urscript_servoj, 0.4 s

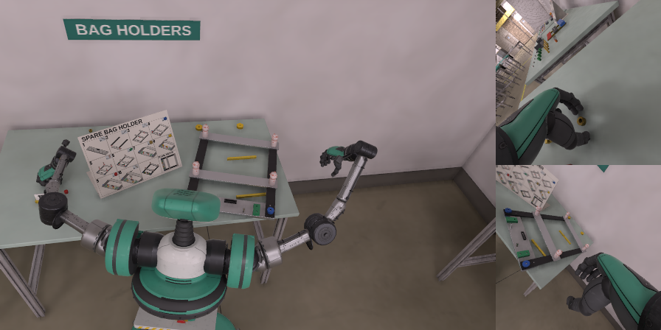R joints 129 66 -51 55 90 -116 -36, 474 -522 356, 0 1 -100, 83 56 1, 45, tips 15 17 124, 21 76 125, 4 76 125, -13 77 122, -28 79 109. L joints 122 73 -116 63 62 -85 99, 505 687 15, 1 0 -100, 26 -97 0, 41, tips 15 -17 125, 24 -74 126, 7 -73 126, -10 -40 66, -22 -39 59. Torso joints 131. Base. Camera -580 -136 1401, 70 -4 -72, 6 -99 11
servoj([2.2446, 1.1558, -0.8938, 0.9603, 1.5723, -2.0231, -0.6348]) # right
rq_move(137) # right
set_thumb([0.015, 0.017, 0.124]) # right
set_index([0.021, 0.076, 0.125]) # right
set_middle([0.004, 0.076, 0.125]) # right
set_ring([-0.013, 0.077, 0.122]) # right
set_little([-0.028, 0.079, 0.109]) # right
servoj([2.1213, 1.2687, -2.0245, 1.1077, 1.0855, -1.4909, 1.7198]) # left
rq_move(145) # left
set_thumb([0.015, -0.017, 0.125]) # left
set_index([0.024, -0.074, 0.126]) # left
set_middle([0.007, -0.073, 0.126]) # left
set_ring([-0.010, -0.040, 0.066]) # left
set_little([-0.022, -0.039, 0.059]) # left
set_torso([0.131])
set_base([0.000, 0.000, 0.0000])

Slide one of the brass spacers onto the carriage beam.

servoj([2.2452, 1.1530, -0.8943, 0.9622, 1.5715, -2.0229, -0.6312]) # right
servoj([2.1022, 1.2497, -2.0280, 1.0783, 1.0969, -1.4844, 1.7092]) # left
rq_move(165) # left
set_thumb([0.015, -0.023, 0.125]) # left
set_index([0.024, -0.072, 0.126]) # left
set_middle([0.007, -0.072, 0.127]) # left
set_ring([-0.010, -0.040, 0.065]) # left
set_little([-0.021, -0.039, 0.059]) # left
set_base([0.000, 0.000, 0.0001])
